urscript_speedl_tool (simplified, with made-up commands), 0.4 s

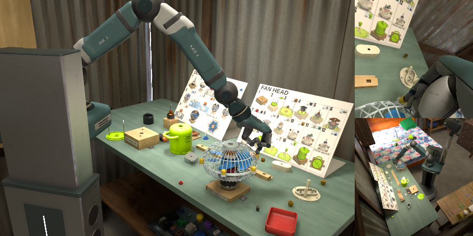R 270 469 986, 1 100 0, 100 -1 -8, 0, tips 21 44 80, 17 49 124, 6 44 75. Base. Camera 615, 0 33 94, 100 0 0

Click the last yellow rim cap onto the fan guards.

speedl(in_tool([0.000, 0.000, -0.106, 0.00, 0.00, 0.00]), a=5)
rq_move(255)
set_thumb([0.000, 0.000, 0.000])
set_index([0.001, -0.006, 0.000])
set_middle([0.000, 0.000, 0.000])
set_base([0.000, 0.000, 0.000])
